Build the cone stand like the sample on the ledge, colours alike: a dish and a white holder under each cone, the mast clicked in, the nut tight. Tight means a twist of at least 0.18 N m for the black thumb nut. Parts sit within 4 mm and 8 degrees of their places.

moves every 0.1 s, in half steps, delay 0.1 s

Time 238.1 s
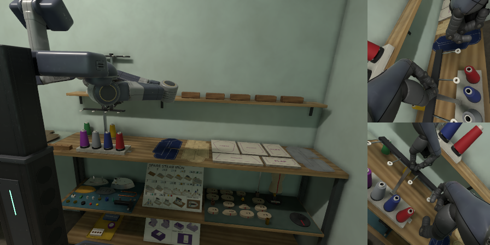C516 R400557514499600508491492599020t517523606i517571607m506543574r490540566l478539560e479526484 L376560544501600500413501451000t523462623i524453625m505444624r490458556l478458551e276522519

Lt491512501i500480501m501488501r500502508l501502504
Lt491516501m500486501r500501505l501502506
Lt490517501i500484500r500500503l500501505
Lt489515501r500500502
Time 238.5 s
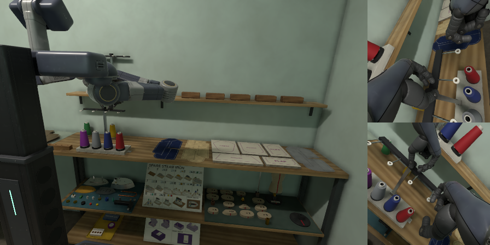C516 R400557514499600508491492599020t517523606i517571607m506543574r490540566l478539560e479526484 L376560544501600500413501451022t521470623i524435626m506432625r490460563l479461557e276522519

Lt489510501i500497500r500500502l500500502
Lt491505500m500501500r500500502
Lt498499500m500501500r500500502
Lt503495500
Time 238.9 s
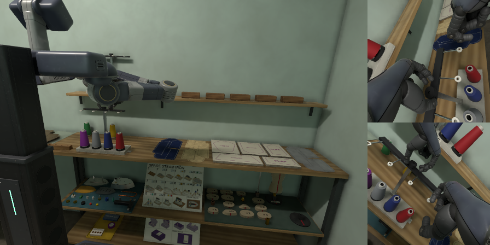C516 R399557514499600508491492599020t517523606i517571607m506543574r490540566l478539560e479526484 L375560545501600501413501451038t511483624i524430625m506430625r490460565l478461559e276522519

Lt505494500
hold
Lt503495500
hold
Lt502495500
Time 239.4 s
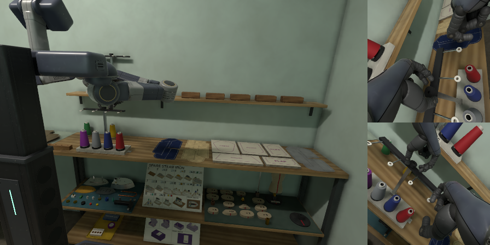C516 R399557514500600508491492599020t517523606i517571607m506543574r490540566l478539560e479526484 L375560544500600500413500451033t514479625i524430625m506430625r490460566l478461559e276522519

L502498496500498500500
hold
L502498498t502495499
Lt502495499
L502498498
L502498500500488500500t502494499
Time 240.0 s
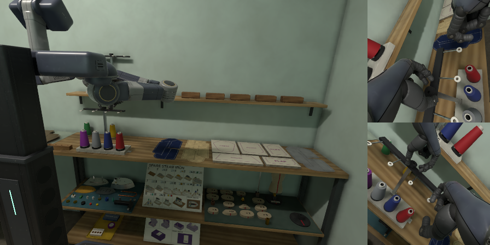C516 R399557514500600508491492599020t517523606i517571607m506543574r490540566l478539560e479526484 L375560544500600500413500450032t515478625i524430625m506430625r490460566l478461559e276521519

L500498504500462500500
L500496506500440500500
L502496502500432500500e530454512
L502496500502440500500
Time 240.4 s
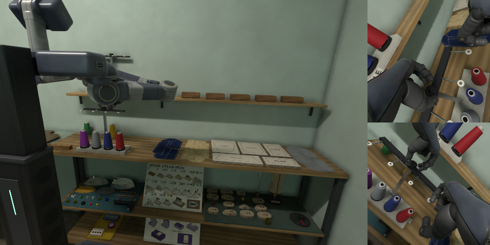C516 R399557514500600508491492599020t517523606i517571607m506543574r490540566l478539560e479526484 L374560545500600500428500430032t515477625i524430625m506430625r490460566l478461559e278518520

L502496500502468500500t502493499
hold
L500498500500498500500
L500498500
